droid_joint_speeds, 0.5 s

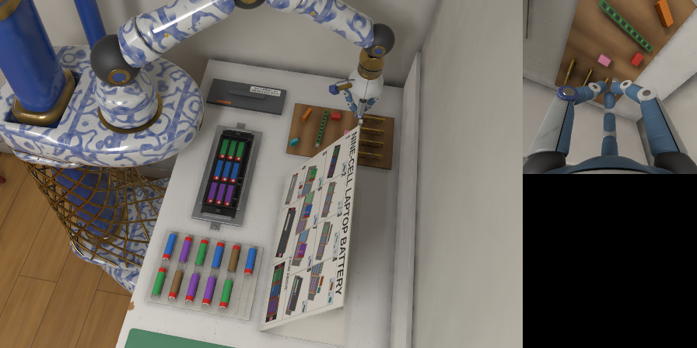R joints -25 57 -19 67 18 60 -85, 630 152 104, -1 0 -100, 0 100 0, 6, tips 0 -13 145, 9 4 145, -9 4 145. Torso joints 572. Base. Camera 509 -785 1213, -8 53 -85, 99 17 2

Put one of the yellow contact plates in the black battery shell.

[0.11, 0.51, 0.04, -0.78, 0.00, 0.24, 0.13, 0.91, 0.000, 0.000, 0.000, 0.002, 0.002, 0.002, 0.000, 0.000, 0.000, 0.000, 0.000, 0.000, 0.000]
